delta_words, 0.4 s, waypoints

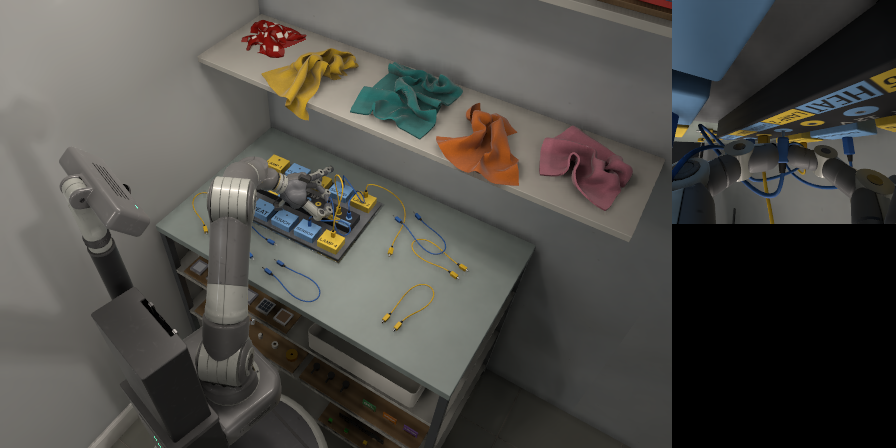R -12 1321 1278, 81 57 11, -9 -6 99, 5, tips 0 -17 156, 30 125 157, 0 12 160, -30 122 160. Base. Camera 1381, 0 74 67, 100 0 0

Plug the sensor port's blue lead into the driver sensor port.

R right 1 tipnear 1 open 13t500495502i500499501m500507500r500503497 B500500500
